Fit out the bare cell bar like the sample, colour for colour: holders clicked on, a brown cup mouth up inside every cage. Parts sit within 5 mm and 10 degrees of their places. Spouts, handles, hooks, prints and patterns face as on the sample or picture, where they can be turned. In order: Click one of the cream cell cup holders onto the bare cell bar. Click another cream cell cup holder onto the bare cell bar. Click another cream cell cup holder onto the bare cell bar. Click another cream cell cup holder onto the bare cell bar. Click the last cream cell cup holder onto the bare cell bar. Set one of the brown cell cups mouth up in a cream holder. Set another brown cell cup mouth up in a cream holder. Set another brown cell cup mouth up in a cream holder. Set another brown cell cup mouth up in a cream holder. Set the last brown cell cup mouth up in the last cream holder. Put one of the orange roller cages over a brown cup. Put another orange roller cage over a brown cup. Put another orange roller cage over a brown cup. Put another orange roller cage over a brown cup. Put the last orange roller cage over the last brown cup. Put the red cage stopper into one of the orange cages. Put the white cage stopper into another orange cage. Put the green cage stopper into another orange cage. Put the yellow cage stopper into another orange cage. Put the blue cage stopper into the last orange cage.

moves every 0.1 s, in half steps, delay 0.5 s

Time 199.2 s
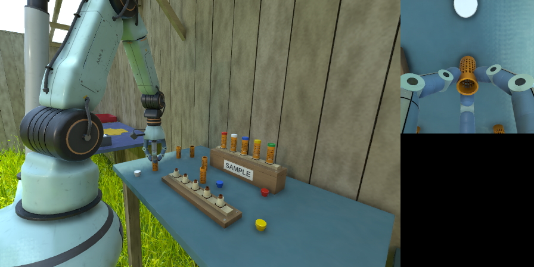C512 R451564438500600500482500598018t500483646i515509646m486508646e438432387

R563474437
R557482443
R549488449
R534502463
R521512478
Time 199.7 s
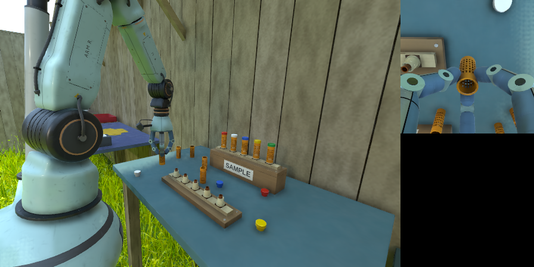C512 R462552427500600501482499598018t500483646i515509646m486508646e435427373

R510510493
hold
R500500500
hold
hold
